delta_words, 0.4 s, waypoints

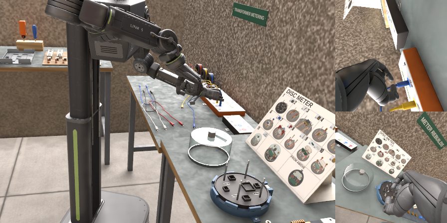R 101 379 995, 0 100 0, 100 0 2, 12, tips 14 22 91, 14 57 92, 5 37 62, -8 34 55, -18 33 50. L 354 655 1700, 63 48 61, -76 19 63, 5, tips 14 -24 91, 16 -46 93, 5 -38 53, -8 -36 47, -18 -35 42. Base. Camera 731, 3 40 91, 100 -8 0

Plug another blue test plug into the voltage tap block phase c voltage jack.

R right 0 close 1t500499500i501500500m500500500r500500500l500500500 L left 36 up 29 near 41 tipnear 10 ccw 3 tipleft 9 open 8t501503499i498490499m500501507r500501506l501502505 B500500500
